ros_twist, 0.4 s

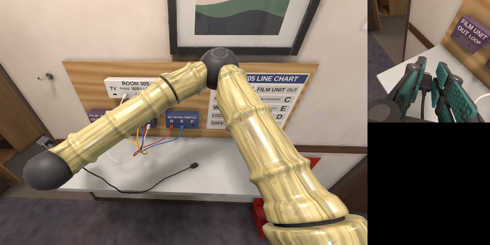R 545 338 169, 75 36 -56, 46 -89 6, 20. Head -7 36. Camera 137 -11 572, 80 -10 -59, -13 -99 0

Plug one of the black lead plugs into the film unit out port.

twist: {linear: {x: 0.111, y: 0.080, z: -0.019}, angular: {x: 0.12, y: -0.17, z: -0.71}}
gripper: {position: 0.000}
head: {pan: 0.00, tilt: 0.00}
